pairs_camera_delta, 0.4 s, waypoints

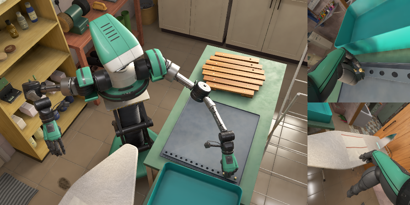R -459 201 1398, 6 63 77, 32 72 -61, 96, tips 15 -12 123, 21 106 124, 4 106 125, -12 107 122, -28 104 102. L 375 376 1496, 5 64 77, -13 -76 64, 7, tips 15 -30 124, 15 -62 125, 6 -44 74, -10 -40 66, -21 -39 59. Base. Camera 1449, -6 -63 -77

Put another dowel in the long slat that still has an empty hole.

R: position x=+0 y=+0 z=+0 thumb thumb_x=+0 thumb_y=+0 thumb_z=+0 index index_x=+0 index_y=+0 index_z=+0 middle middle_x=+0 middle_y=+0 middle_z=+0 ring ring_x=+0 ring_y=+0 ring_z=+0 little little_x=+0 little_y=+0 little_z=+0 | L: position x=+0 y=+2 z=+2 rotation rx=-0.1 ry=+0.0 rz=-0.1 grip=+2 thumb thumb_x=+0 thumb_y=+1 thumb_z=+0 index index_x=+0 index_y=-2 index_z=+0 middle middle_x=+0 middle_y=+0 middle_z=+0 ring ring_x=+0 ring_y=+0 ring_z=+0 little little_x=+1 little_y=+0 little_z=-1 | base forward=+0 left=+0 turn_left=+0.0
